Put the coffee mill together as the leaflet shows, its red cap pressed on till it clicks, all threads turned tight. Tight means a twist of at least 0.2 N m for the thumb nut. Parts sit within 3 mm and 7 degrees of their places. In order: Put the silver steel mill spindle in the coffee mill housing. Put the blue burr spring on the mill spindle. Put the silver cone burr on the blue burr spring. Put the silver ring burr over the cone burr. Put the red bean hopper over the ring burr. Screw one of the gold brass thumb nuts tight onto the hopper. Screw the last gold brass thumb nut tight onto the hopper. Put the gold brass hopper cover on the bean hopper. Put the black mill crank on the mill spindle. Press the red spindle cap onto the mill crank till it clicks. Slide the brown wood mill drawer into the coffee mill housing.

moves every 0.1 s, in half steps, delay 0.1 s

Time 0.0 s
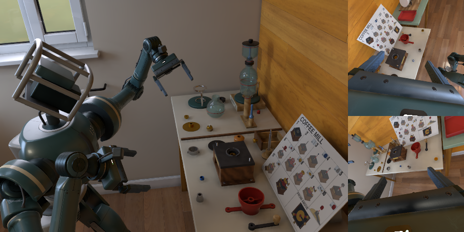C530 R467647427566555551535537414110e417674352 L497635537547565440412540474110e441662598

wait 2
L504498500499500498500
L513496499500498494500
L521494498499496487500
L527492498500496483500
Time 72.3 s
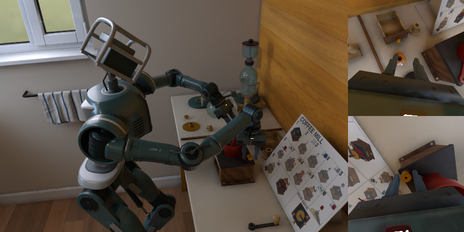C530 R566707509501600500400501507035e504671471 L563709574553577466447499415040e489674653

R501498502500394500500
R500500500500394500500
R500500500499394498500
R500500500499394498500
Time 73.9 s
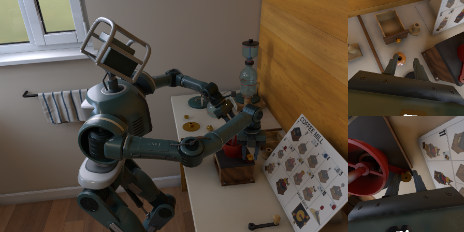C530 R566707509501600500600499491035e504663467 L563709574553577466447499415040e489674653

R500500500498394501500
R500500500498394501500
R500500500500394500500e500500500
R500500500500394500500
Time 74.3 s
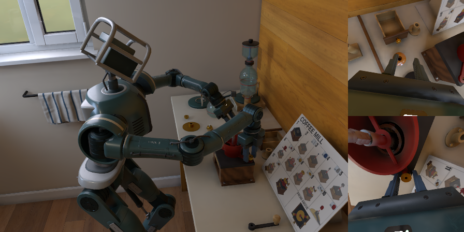C530 R566707509501600500577499564035e505662467 L563709574553577466447499415040e489674653

R500500500500394500500
R500498500500394500500
R501500497500410500481
R500502500500482500500
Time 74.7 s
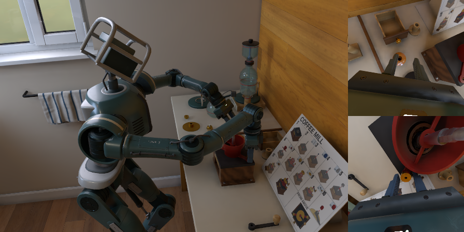C530 R566707509501600500510500599035e505661467 L563709574553577466447499415040e489674653

R500500500500560500500
R500500500500600500500
R500500500500608500500
R500500500500608500500e499510503
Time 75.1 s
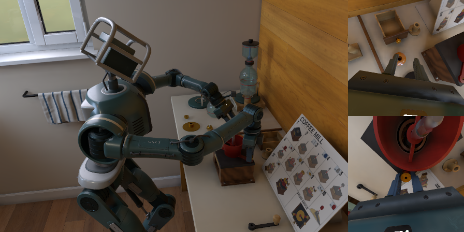C530 R566707509501600500550499587026e505661467 L563709574553577466447499415040e489674653

R500500500500608500500
R500500500500608500500
R500500500502608499500
R500500500502608499500
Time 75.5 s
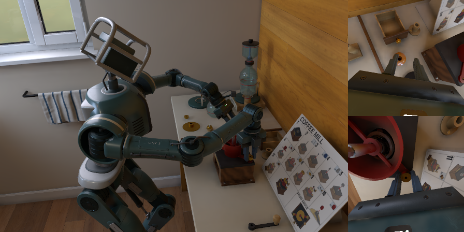C530 R566707509501600500599499516026e504663467 L563709574553577466447499415040e489673653

R500500500503608501500
R500500500503608501500
R500500500500602500500e500512506
R500500500500578500500
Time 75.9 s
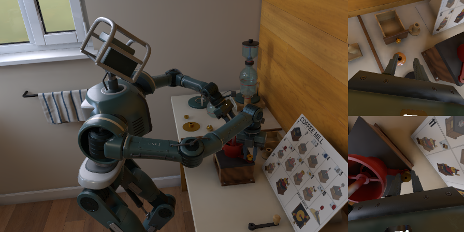C530 R566707509501600500586499449026e504664467 L563709574553577466447499415040e489674653

R500500500500552500500
R500500500500538500500
R500500500500536500500
R500500500500536500500
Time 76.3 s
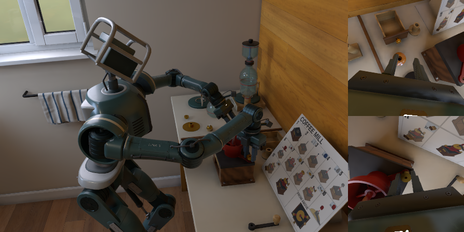C530 R566707509501600500560499420026e504665468 L563709574553577466447499415040e489674653

R500500500500540500500
R500500500502564499500
R500500500503592501500
R500500500503604501500
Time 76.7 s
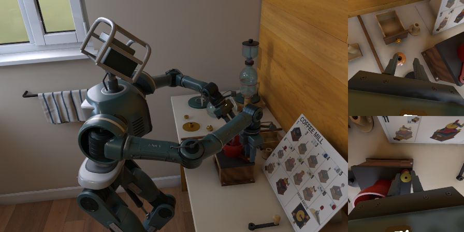C530 R566708509501600500523500403026e504666468 L563709574553577466447499415040e489674653

R500500500500606500500
R500500500502608499500
R500500500502608499500e501514508
R500500500503608501500
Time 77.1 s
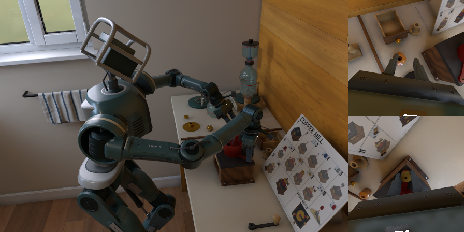C530 R566708509501600500447501415026e504667469 L563709574553577466447499415040e489674653

R500500500503608501500
R500500500500608500500
R500500500500608500500
R502500499502608499500
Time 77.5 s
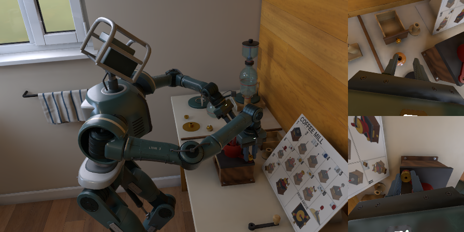C530 R566708509501600500401501488026e504670471 L563709574553577466447499415040e489674653

R502498499502608499500
R502498499502608499500
R502498499502600499500e498514512
R502498499500564500500
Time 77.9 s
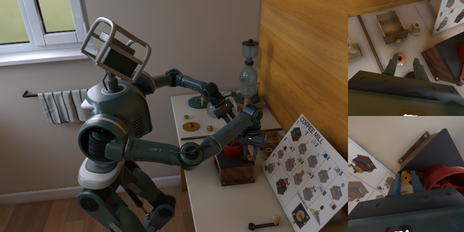C530 R566708509501600500416501554026e504671471 L563709574553577466447499415040e489674653

hold
hold
R502498499502500499500
hold
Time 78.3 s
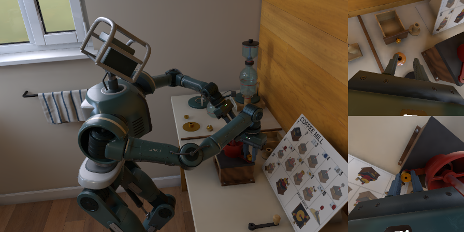C530 R566708509501600500427501569026e503673473 L563709574553577466447499415040e488673653

hold
R502498499500454500510
R500498500500410500500
R500500500500392500500
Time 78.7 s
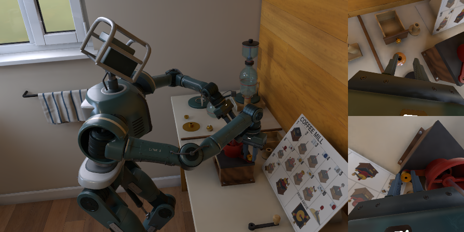C530 R566708509501600500410501543035e503672472 L563709574553577466447499415040e489673653

R500500500500392500500
R500500500497392499500
R500500500499392498500
R500500500500392500500
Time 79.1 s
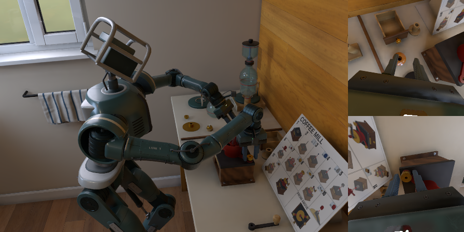C530 R567708509501600500403501475036e504670471 L563709574553577466447499415040e489673653

R500500500498392501500
R500500500499394498500
R500500500500394500500
R499500498500392500500e501498497
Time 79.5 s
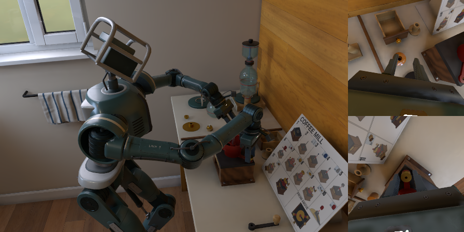C530 R566708509501600500450501414036e504667469 L563709574553577466447499415040e489673653

R500500500500392500500
R500500500499392498500
R500500500499392498500
R500500500499392498500
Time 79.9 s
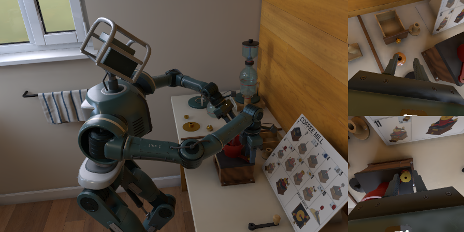C530 R567708509501600500527500404036e504666468 L563709574553577466447499415040e489674653

R500500500498394501500
R500500500498394501500
R501500502500392500500
R500500500500392500500
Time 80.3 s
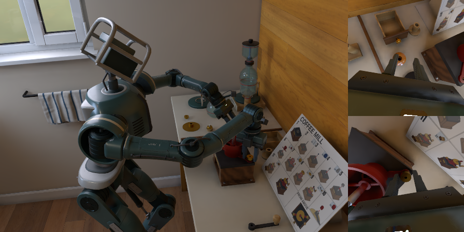C530 R567708509501600500592499460036e504664468 L563709574553577466447499415040e489674653

R500500500500392500500
R500500500500392500500
R500500500499392498500
R500500500499394498500e499502498
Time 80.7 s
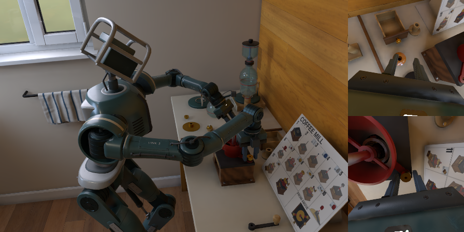C530 R567708509501600500596499528036e505662467 L563709574553577466447499415040e489674653

R500500500500394500500
R500500500498392501500
R500500500497392499500
R498500501500392500500
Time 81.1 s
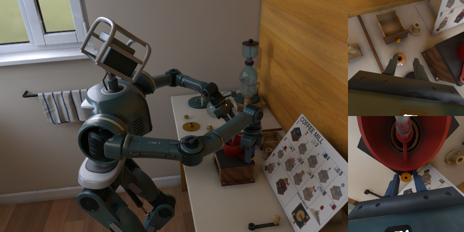C530 R567708509501600500538500592036e505661467 L563709574553577466447499415040e488673653

R499500498500408500480
R500500500500480500500
R501500502500560500500
R500500500500600500500
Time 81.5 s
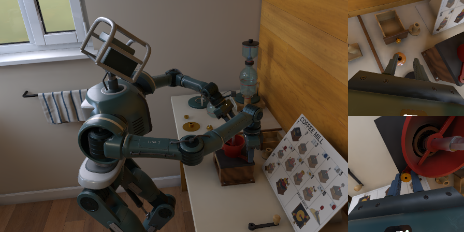C530 R566708509501600500513500599026e505661466 L563709574553577466447499415040e488673653

R500500500501608502500
R500500500503608501500e498514501
R500500500502608499500
R500500500500608500500
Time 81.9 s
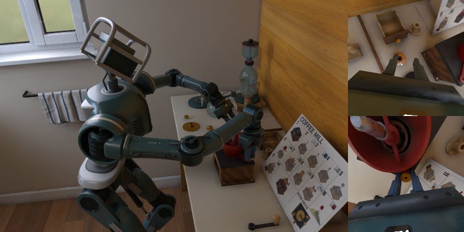C530 R566708509501600500579499561026e505662467 L563709574553577466447499415040e489674653

R500500500500602500500
R500500500500578500500
R500500500500552500500
R500500500502538499500
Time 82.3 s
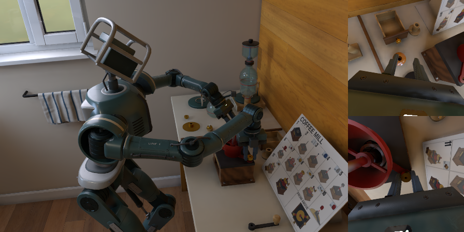C530 R566708509501600500600499497025e504663468 L563709574553577466447499415040e489674653

R500500500502536499500
R500500500500536500500
R500500500500540500500
R500500500500564500500
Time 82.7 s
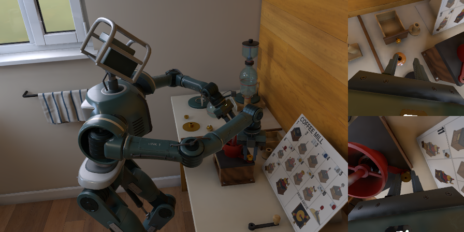C530 R566708509501600500596499473025e504664467 L563709574553577466447499415040e489674653

R500500500500586500500
R500500500500576500500
R500500500500552500500
R500500500502538499500
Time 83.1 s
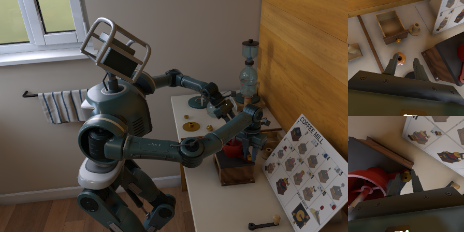C530 R566708509501600500570499429025e504664468 L563709574553577466447499415040e489674653

R500500500502534499500
R500500500501534502500
R500500500501540502500
R500500500500566500500e497512503
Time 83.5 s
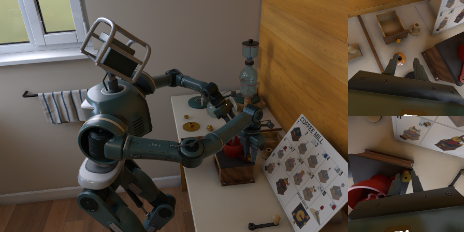C530 R566708509501600500549499413026e504665468 L563709574553577466447499415040e489674653

R500500500502592499500
R500500500502604499500
R500500500502606499500
R500500500503608501500
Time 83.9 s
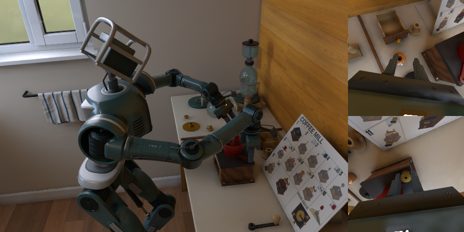C530 R566708509501600500485500401025e504667469 L563709574553577466447499415040e489674653

R500500500503608501500
R500500500503608501500
R500500500502608499500
R500500500500608500500e497514508
